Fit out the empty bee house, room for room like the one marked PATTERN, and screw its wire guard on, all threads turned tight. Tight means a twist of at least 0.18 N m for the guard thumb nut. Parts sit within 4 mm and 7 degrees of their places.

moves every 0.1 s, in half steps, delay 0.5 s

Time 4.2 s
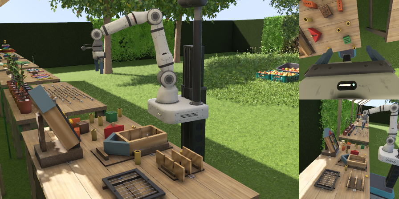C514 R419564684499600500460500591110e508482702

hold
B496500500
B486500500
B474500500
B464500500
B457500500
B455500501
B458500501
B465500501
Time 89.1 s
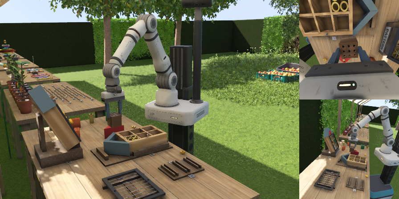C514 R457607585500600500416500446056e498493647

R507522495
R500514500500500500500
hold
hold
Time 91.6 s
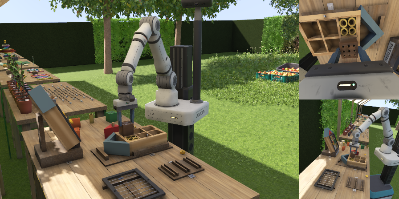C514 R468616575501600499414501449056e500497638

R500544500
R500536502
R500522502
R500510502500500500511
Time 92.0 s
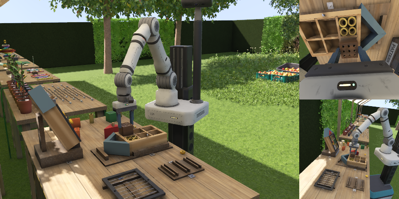C514 R468618575501600500414501449056e499498637

hold
hold
hold
hold
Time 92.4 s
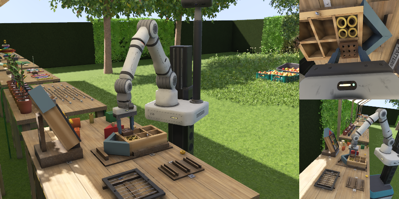C514 R468626575501600499414501449056e497501633

hold
R492486503500502500478
R477476510
R454476522500504500500
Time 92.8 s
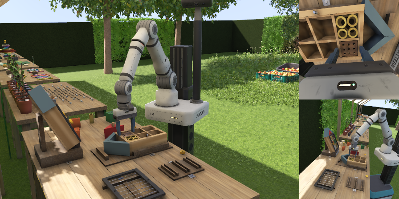C514 R468626576501600500414501449067e497501633

R433486532500508500500
R412492540500512500500
R395494548500514500500
R386494554500516500500
R384496553500516502500
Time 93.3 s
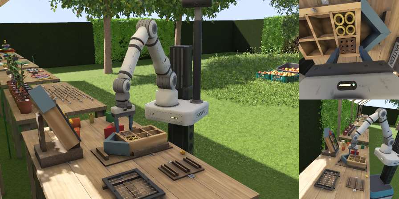C514 R463622578501600500413501450054e496500636

R387496552502518502500
R387496552502518502500
R391496550502516500500
R399496547500514500500
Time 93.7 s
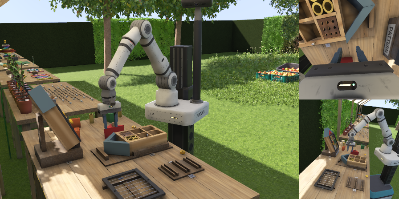C514 R439621589501600499408501461045e486501641

R412496542500512502500
R424498537502510502500
R437506528502506502500
R452514522500504500500
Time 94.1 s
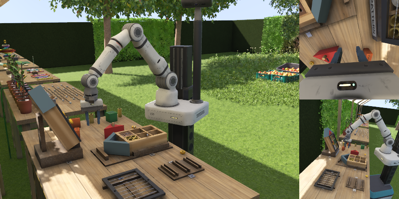C514 R417620598501600500404501471045e474505645

R473520513
R489522505500502502500
R498514500
hold
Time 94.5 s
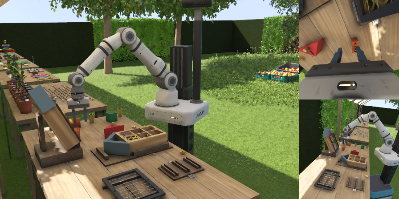C514 R400620606500600500402500478045e465511648

hold
R502500500
hold
hold
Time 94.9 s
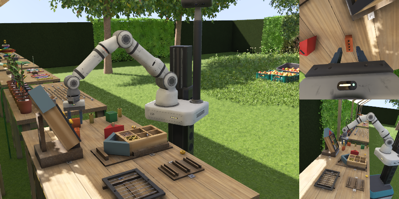C514 R397624608500600500402500479045e462514648

R500498500
hold
hold
hold
R500516500
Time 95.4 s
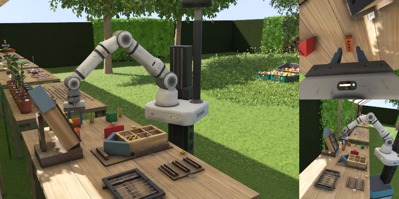C514 R397624608500600500402500479045e462513648

R500532500500498500500
R500538500
R500532502
R500520502
R500510500
hold
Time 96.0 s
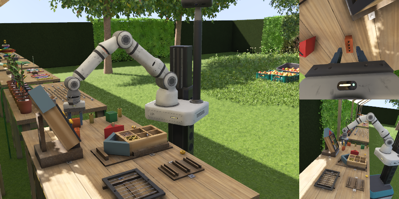C514 R397627608500600500402500479045e461515648

hold
R500500500500500500460
R500500500500500500460
R500500500500500500460
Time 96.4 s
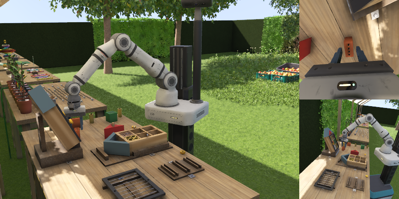C514 R396632608500600500402500478045e459517647

hold
R500500502500500500465
hold
hold
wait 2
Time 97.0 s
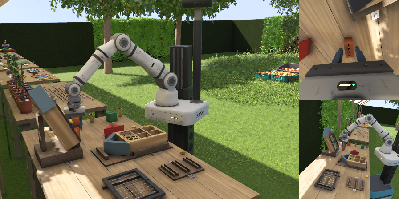C514 R397632608500600500402500478031e459517647

hold
R502480498
R508460497
R525444490500498500500
R544438480500496500500
R569438466500492500500
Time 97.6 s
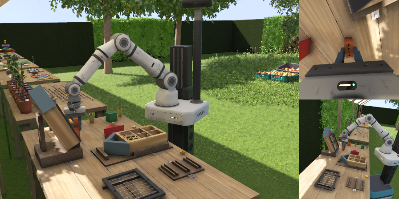C514 R396632608500600500402500478027e459517647

R594444459500490500500
R609456452500490500500
R613466450500488498500
R613474448500488498500
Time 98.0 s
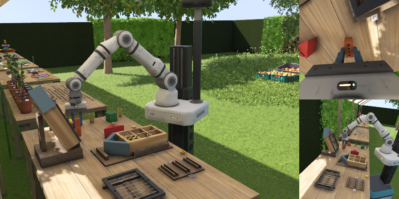C514 R402622606500600500403500477027e465511648

R615478449500488498500
R617484449500486500500
R617486449500486500500
R616488447500486498500
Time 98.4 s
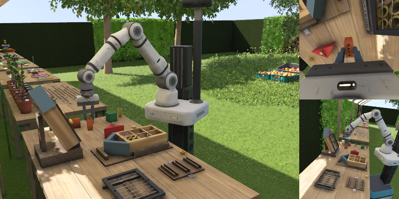C514 R424613596500600500405500469027e480501647

R614488446500486498500
R611488450500488500500
R605488454498490500500
R592490459498492498500
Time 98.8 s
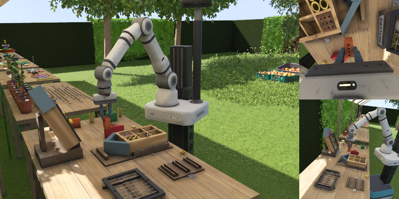C514 R452609584499600501409500459027e493495645

R578496465500494498500
R561506472500496500500
R546516478500496500500
R525522488
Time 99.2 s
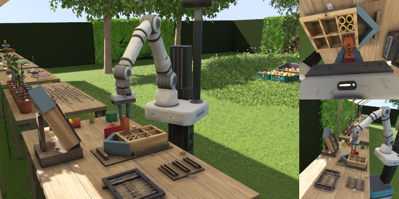C514 R475607574500600500413500452027e504493642

R508524497
R500516502
hold
hold
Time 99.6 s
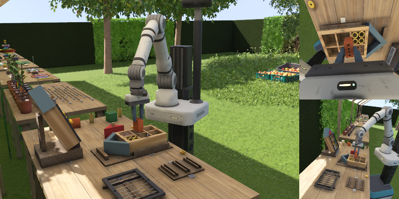C514 R487608569500600501414500449027e510494639

hold
hold
R500498500
hold
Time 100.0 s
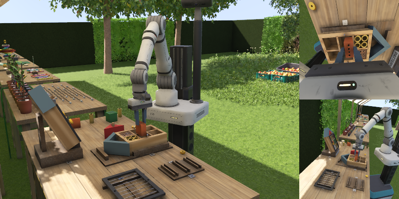C514 R488612568500600500414500449027e509495637

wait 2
R500504500497500492500
R498510500496500484500
R492510501497500488500
R490504503
R496502504500500502500
R500506500501500506500
R506512499503500510500
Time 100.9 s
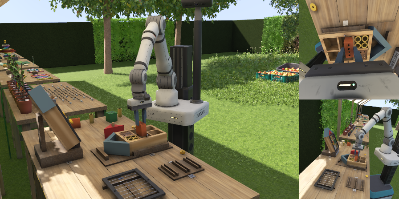C514 R487613568506600499414504449027e508496637

R508518499503500512500
R506518499501500508500
hold
hold
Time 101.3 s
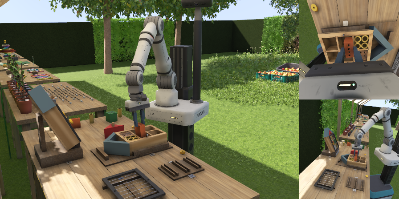C514 R486613568506600499414504449027e507496636

hold
hold
hold
R500518502
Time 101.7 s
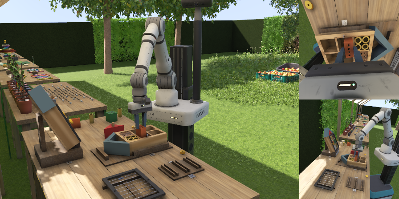C514 R488616568500600500414500449027e509497634

R502538500
R502546500
R500538500
R500522502
R500510502500500500511
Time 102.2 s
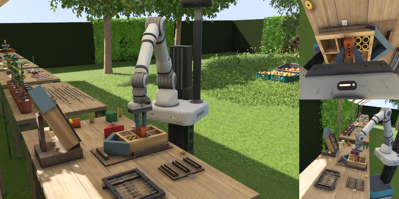C514 R488617568500600500414500449027e508497634

hold
hold
hold
R500500500
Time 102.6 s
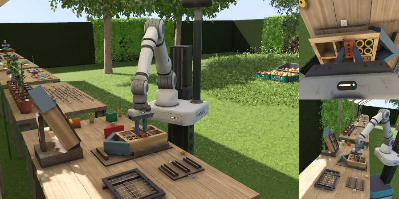C514 R488626568500600500414500449027e507501629

hold
hold
hold
R493484505500502500507
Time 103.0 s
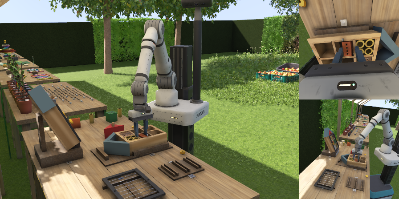C514 R488626568500600500414500449038e507501629

R485470515500506500500
R463468533500514500500
R443478549500520500500
R422488565500530500500
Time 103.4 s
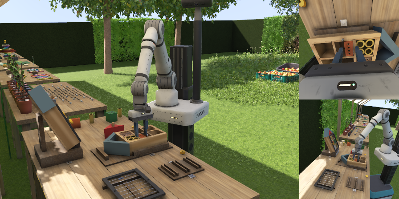C514 R488626568500600500414500449038e507501629

R408494578500538500500
R402498583502544500500
R400498583502546500500
R402500583500550502500
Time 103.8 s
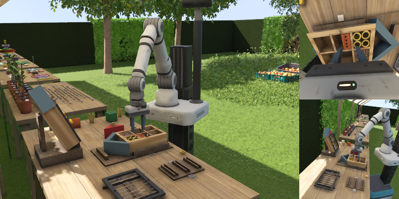C514 R480621574500600500410500457045e505497636

R402500585500552502500
R400498585502554500500
R398498583502556500500
R400500583502556502500
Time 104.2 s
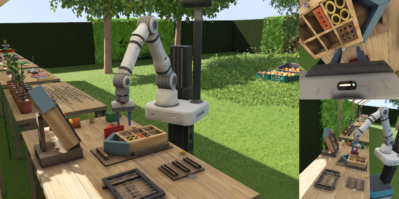C514 R459620591501600500401501487045e496495644

R400500583502556502500
R400500583500556502500
R398500583500554500500
R400500583502552500500
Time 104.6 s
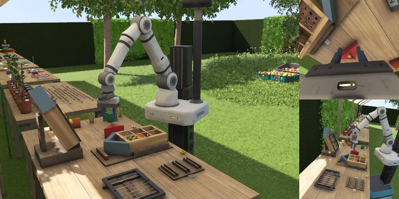C514 R438619609501600500404501526045e486495652

R400500583502550502500
R404500579502546502500
R410500576500540500500
R419500567500532500500
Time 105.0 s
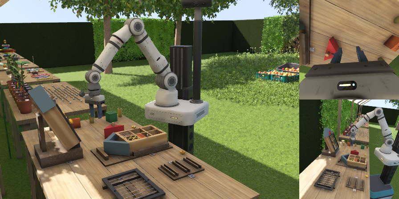C514 R416619627501600499422501563045e475498660

R430502558502526502500
R444508545502520502500
R459514534500514500500
R474520522500508500500
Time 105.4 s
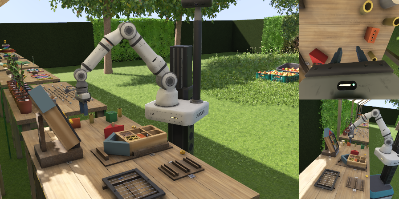C514 R396619644501600500447501585045e464503667

R489522509
R498516500
hold
hold
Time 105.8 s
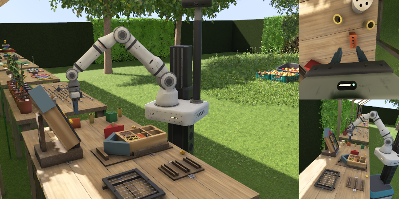C514 R382622655501600500462501593045e457509672

hold
hold
hold
hold
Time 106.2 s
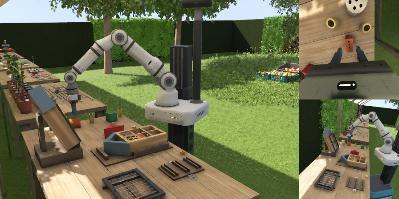C514 R382624655500600500463500593045e455511672

hold
R500516502
R500532504
R500536504
R500530502
R502520500
R500512500
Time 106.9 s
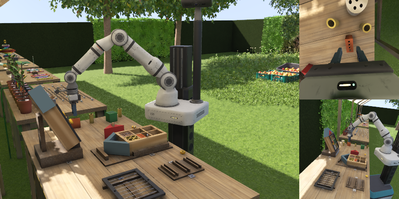C514 R382625655500600500463500593045e454512672

hold
hold
R500500500500498500460
R502500500500498500460
